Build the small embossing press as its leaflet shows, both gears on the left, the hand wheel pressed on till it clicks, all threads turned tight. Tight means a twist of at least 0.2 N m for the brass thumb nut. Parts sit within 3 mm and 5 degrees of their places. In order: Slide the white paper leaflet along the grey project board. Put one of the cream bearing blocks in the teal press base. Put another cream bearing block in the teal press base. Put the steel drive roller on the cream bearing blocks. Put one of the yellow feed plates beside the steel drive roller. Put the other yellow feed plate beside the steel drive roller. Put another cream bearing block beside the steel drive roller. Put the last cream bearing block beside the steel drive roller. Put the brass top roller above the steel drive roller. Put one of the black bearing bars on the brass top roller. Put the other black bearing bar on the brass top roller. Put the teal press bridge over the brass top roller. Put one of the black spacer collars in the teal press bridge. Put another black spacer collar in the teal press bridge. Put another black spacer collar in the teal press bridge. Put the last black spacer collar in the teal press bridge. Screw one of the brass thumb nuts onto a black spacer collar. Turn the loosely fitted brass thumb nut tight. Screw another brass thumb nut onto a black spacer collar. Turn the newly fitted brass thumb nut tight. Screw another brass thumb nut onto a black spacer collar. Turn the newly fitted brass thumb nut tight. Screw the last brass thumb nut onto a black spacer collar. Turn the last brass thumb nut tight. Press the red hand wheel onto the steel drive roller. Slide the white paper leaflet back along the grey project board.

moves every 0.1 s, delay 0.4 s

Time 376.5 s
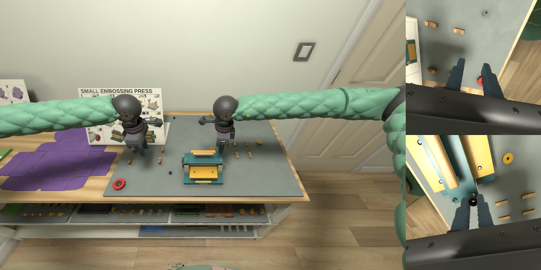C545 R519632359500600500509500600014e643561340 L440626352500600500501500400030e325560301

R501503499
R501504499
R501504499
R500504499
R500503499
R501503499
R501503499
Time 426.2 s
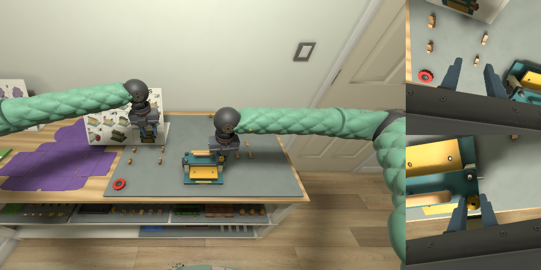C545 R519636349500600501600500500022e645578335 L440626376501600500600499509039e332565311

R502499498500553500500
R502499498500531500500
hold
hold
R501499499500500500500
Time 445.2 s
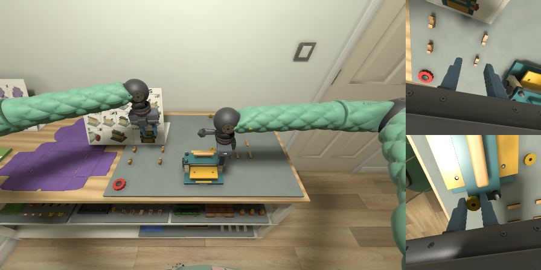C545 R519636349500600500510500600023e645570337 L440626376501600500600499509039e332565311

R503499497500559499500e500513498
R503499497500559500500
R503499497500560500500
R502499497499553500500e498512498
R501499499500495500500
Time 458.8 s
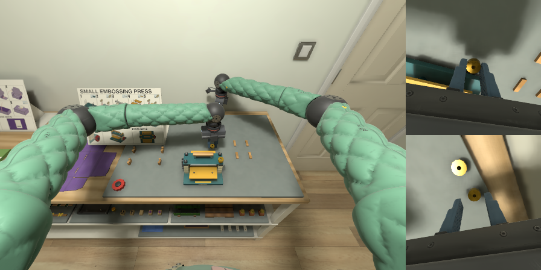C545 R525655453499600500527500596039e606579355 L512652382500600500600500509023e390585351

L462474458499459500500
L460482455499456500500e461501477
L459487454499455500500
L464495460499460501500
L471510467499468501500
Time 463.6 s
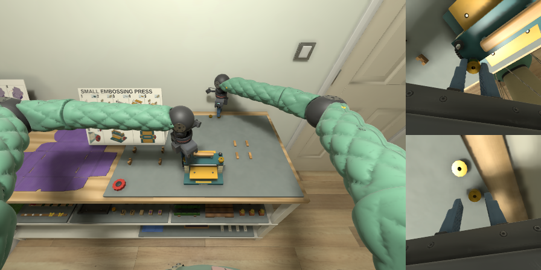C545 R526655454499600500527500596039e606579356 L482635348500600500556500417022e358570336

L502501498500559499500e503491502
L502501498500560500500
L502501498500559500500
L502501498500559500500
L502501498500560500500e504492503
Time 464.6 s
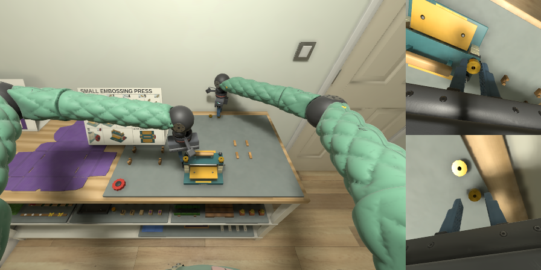C545 R525655454499600500527500596039e606579356 L482634348500600501400500492022e359558338

L502502498500559500500
L502502498500544500500
L502502498500522500500
Le504499503
hold
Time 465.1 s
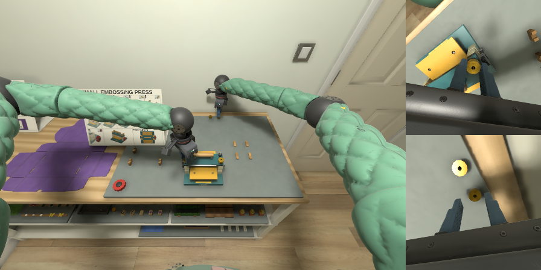C545 R525656454499600500527500596039e606580356 L482636348500600500441500581022e359555339

hold
L501499499
hold
hold
hold
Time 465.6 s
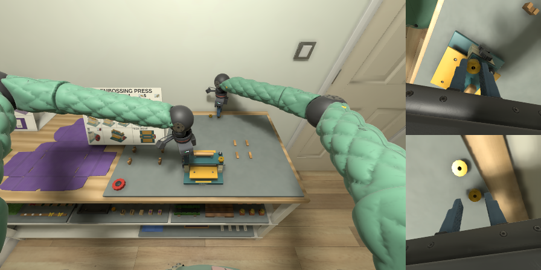C545 R525655454499600500527500596039e606579356 L482634348500600500467500594022e360551339

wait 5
L501500499500478500510
L502501498500455500506
L502502498500444500500e502512501
L502502499500441500500
L501499499500441500500
L501499499500441500500e498513499
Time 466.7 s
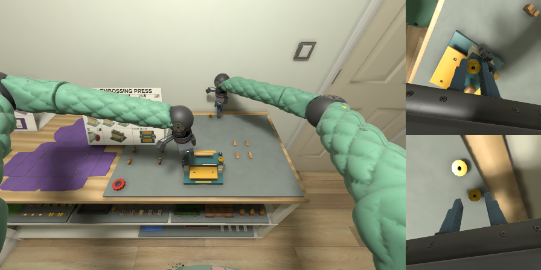C545 R525655454499600500527500596039e606579356 L482634348500600500457500590022e360552339

L501499499500440500500
L501499499500441500500
L500498499500440500500e500511499
L500499498500440500500
L501499499500441500500
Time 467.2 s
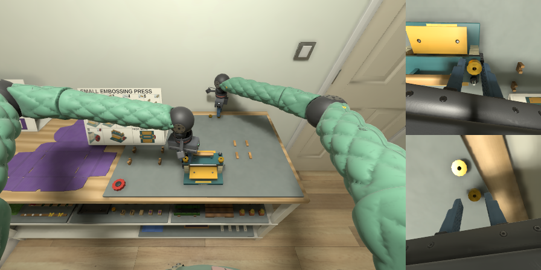C545 R525655453499600500527500596039e606579356 L482635348500600500401500510028e359557338

L501499499500441500500e501513499
L501499499500441500500
L501499499500440500500
L500499499500440500500e499512498
L500499499500440500500
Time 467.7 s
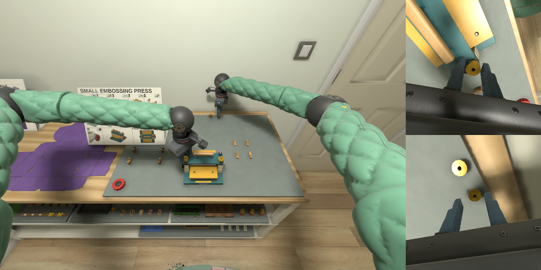C545 R525654453499600500527500596039e606579356 L482635348500600500441500419028e358562337

L501498499500441500500
L501499498500440500500e500515498
L501499499500442500500
L501499499500442500500e500513498
L501499499500440500500
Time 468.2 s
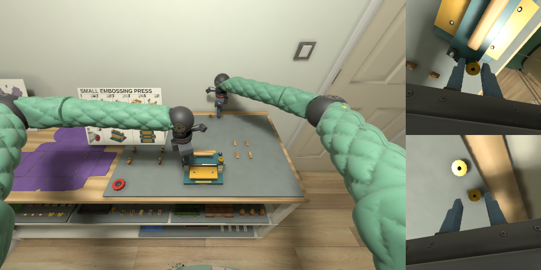C545 R525655454499600500527500596039e606579356 L482635348500600500540500408028e358568336

L501499499500440500500e500512498
L500499499500441500500
L500498499500441500500
L501499498500441500500e500515497
L501499499500441500500
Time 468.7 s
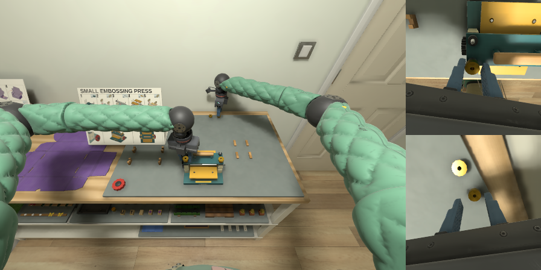C545 R525655454499600500527500596039e606579356 L482635348500600500600500490028e358574335

L501499499500442500482e502513498
L501499499500471500500
L501499498500515500500
L501499499501547500500e501490503
L501499499501559500500
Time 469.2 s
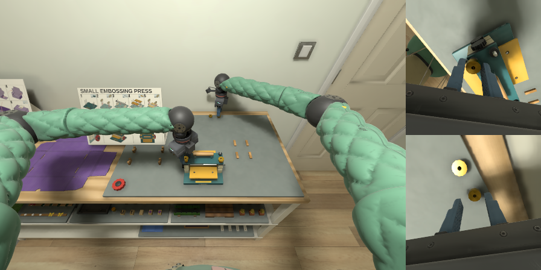C545 R525655454499600500527500596039e606579356 L482635348500600500558500582028e358580334

L501499499500560500500
L501499500500561500500e502488504
L501499500501560500500
L502499500501558500500
L502499500501558500500e503489504
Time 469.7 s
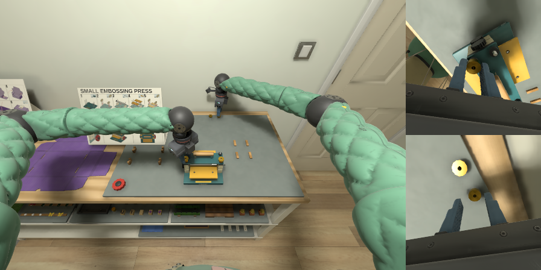C545 R525654454499600500527500596039e606579356 L482635348500600500575500566024e358579334

L502499500500560500500
L503499500500560500500
L503499500501559500500e501491503
L503499500501560499500
L503499499500559499500
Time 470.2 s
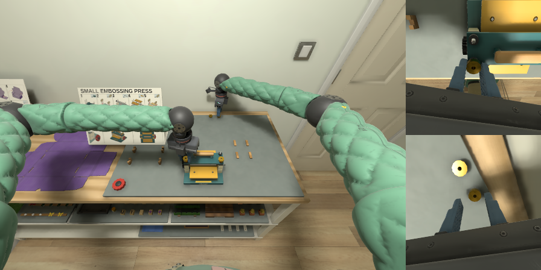C545 R525655454500600500527500596039e606579356 L482635348500600500595500467024e358572336

L503499499500558500500e504491504
L504499499500559500500
L504499498500560499500
L504499498500560499500e501492502
L503499498500559499500e501490502
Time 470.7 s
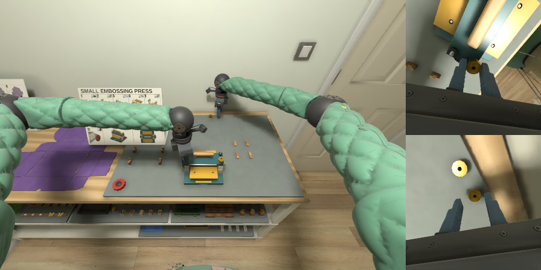C545 R526655454499600500527500596039e606579356 L482635348500600500518500402024e358567337

L503499497500559499500
L503499497500559499500
L503499497500560500500e503492503
L503499497500559500500
L503499497499560500500
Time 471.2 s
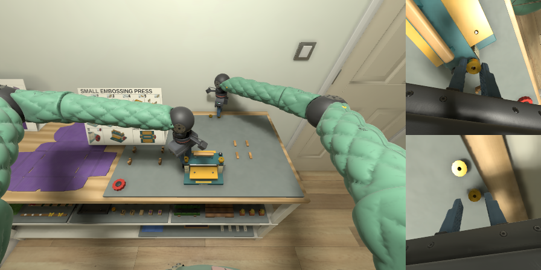C545 R526655453499600500527500596039e606579356 L482636348500600500424500435024e359561338

L502499497499559500500e502494502
L502499497500560500500
L502499497500559500500
L501499497499550500500e503494503
L501499498499529500500
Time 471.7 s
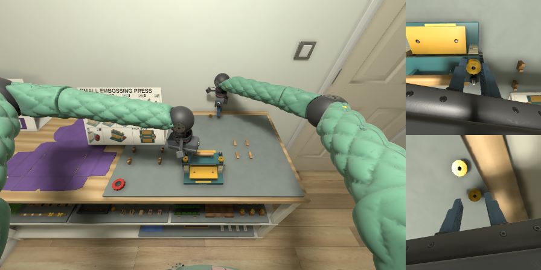C545 R525654453499600500527500596039e606579356 L482635348500600501406500533024e360555339

L501499498500510500500
hold
hold
L501499498500476500510
L501499498500453500504
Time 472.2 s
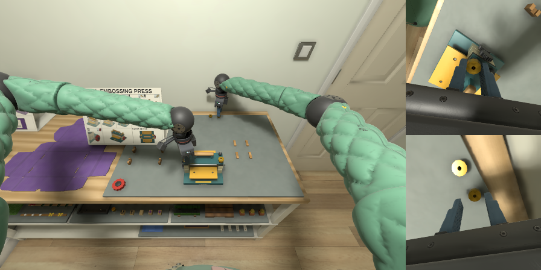C545 R525655453499600500527500596039e606579356 L482635348500600500465500594024e360551339

L501499498500440500500e500512500
L501499498500440500500
L501499499500440500500
L501499499500440500500e498513499
L501499499500440500500
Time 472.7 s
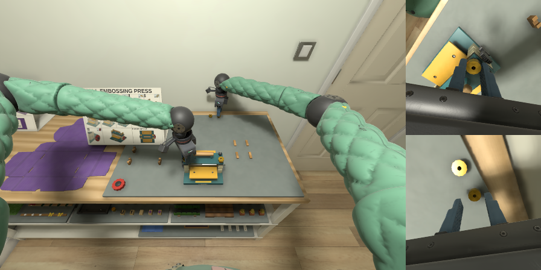C545 R525655453499600500527500596039e606579356 L482635348500600500440500580033e360553339

L501499498500440500500e498511499
L501499498500440499500
L500498499500440500500e498512498
L500499499500441500500
L501498500500441500500e499511499
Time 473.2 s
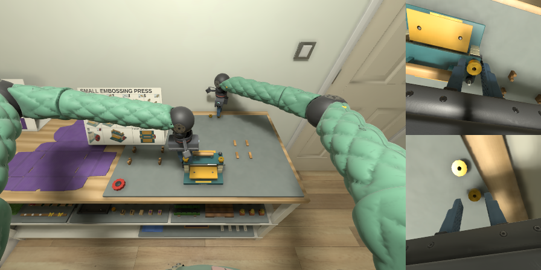C545 R525655453499600500527500596039e606579356 L482635348500600500401500488028e359558338

L501500499500441500500
L501499499500441500500
L501499499500441500500e501512499
L500499499500442500500
L500498499500440500500
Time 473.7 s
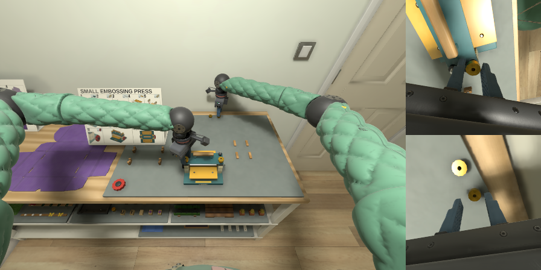C545 R525655454499600500527500596039e606579356 L482636348500600500462500408028e358564337

L500499498500440500500e500513498
L501499499500440500500
L501499499500441500500
L501499499500441500500e501514498
L501499499500441500500
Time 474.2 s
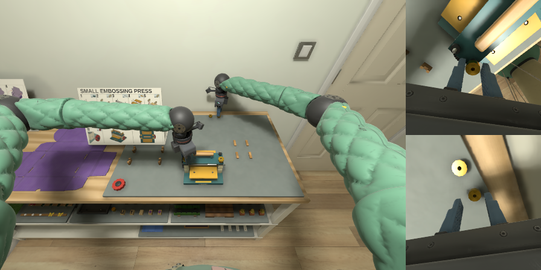C545 R525654454499600500527500596039e606579356 L482635348500600500560500420028e358569336

L501498499500441500500e501512498
L501499498500442500500
L501499499500440500500
L501499499500440500500e501515497
L500499499500443500482
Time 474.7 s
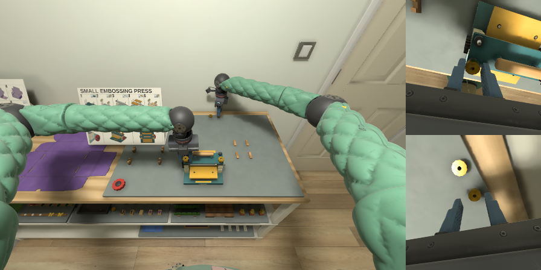C545 R525654454499600500527500596039e606579356 L482635348500600500599500514028e358575335

L501499499501475500500
L501499499501518500500e501497502
L501499499500550500500
L501499499500559500500e499489503
R501498499 L501499499500561500500
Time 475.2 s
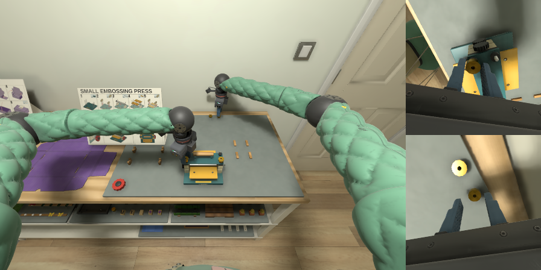C545 R525655454499600500527500596039e606579356 L482635348500600500539500592024e358582333

L501499499500561500500e501487504
L502499500501560500500
L502500500501560500500
L502499500500560500500e500490503
L502499500500560500500
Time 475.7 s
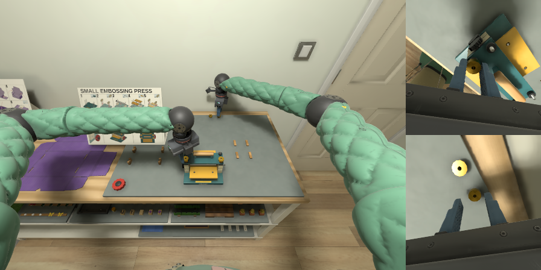C545 R525654454499600500527500596039e606579356 L482635348500600500588500547023e358578334

L503499500500560500500e501488504
L503499500500559499500
L503499499500560499500
L503499499500560499500e503490503
L503499499501560499500
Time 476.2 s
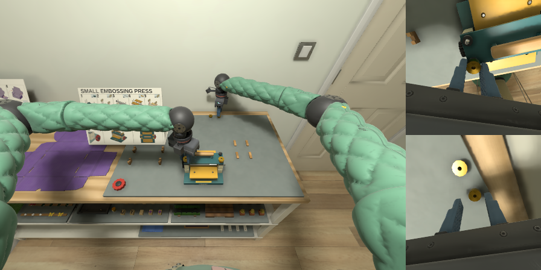C545 R526655454499600500527500596039e606579356 L482635348500600500584500446023e358571336

L503499499501560499500
L503499498500560500500e502492503
L503499498500559500500
L502499499500559500500e502490503
L502499499500560500500
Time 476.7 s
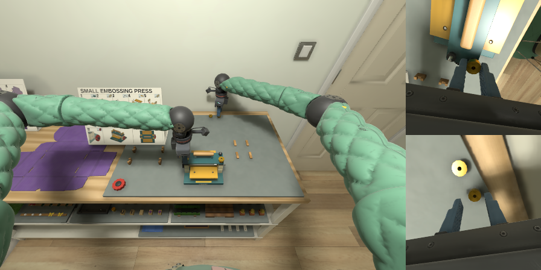C545 R526655454499600500527500596039e606579356 L482635348500600500496500400023e358565337

L502499499500559500500
L502499499500559500500e504493503
L502499499500560500500
L502499499500559500500e504492503
L502499499500560500500
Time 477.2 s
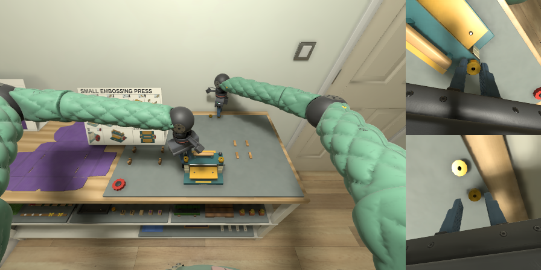C545 R526655454499600500527500596039e606579356 L482635348500600500411500454022e359560338

L502499499500560500500e503490503
L502499499500560500500
L502499499500549500500
L503499499500527499500
hold
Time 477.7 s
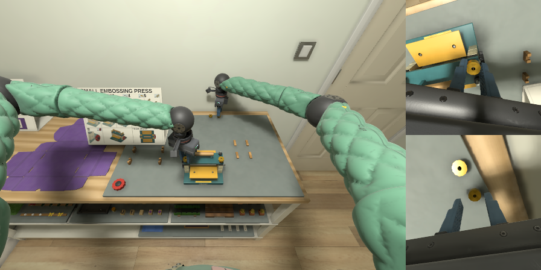C545 R526654454499600500527500596039e606579356 L482635348500600500416500554022e360554339

hold
L502499498500500500500
hold
hold
L501499499
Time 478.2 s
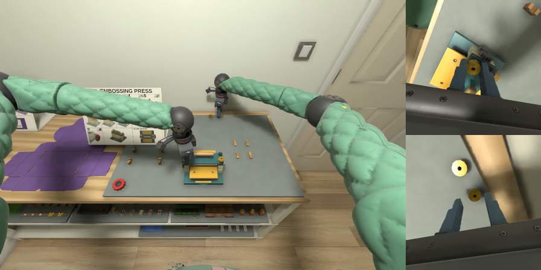C545 R526655454499600500527500596039e606579356 L482635348500600500467500594022e360551339

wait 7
L501499499500478500510
L502499499500455500506
L502499498500442500500e499511500
L502499498500441500500
L502499499500441500500
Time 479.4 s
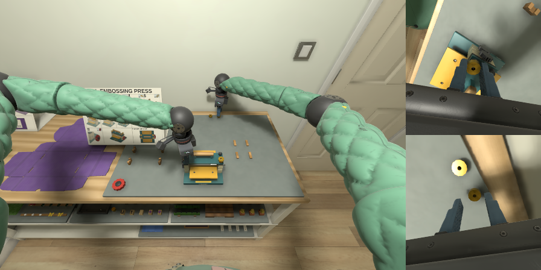C545 R525655454499600500527500596039e606579356 L482635348500600500467500594022e360551339

L501499499500442500500
L500499499500441500500e500511499
L500499498500441500500
L501498499500441500500
L501499499500441500500
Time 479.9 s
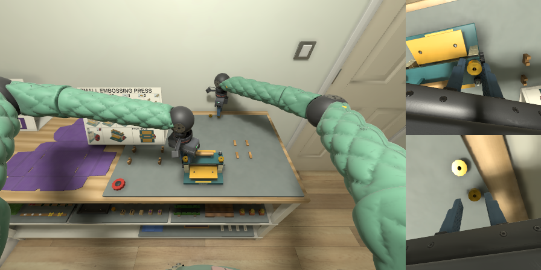C545 R525654453499600500527500596039e606579356 L482635348500600500405500530028e359556339

L501499499500441500500e500511499
L500499499500440500500
L500499499500441500500
L501500499500441500500
L501499499500442500500e501512499
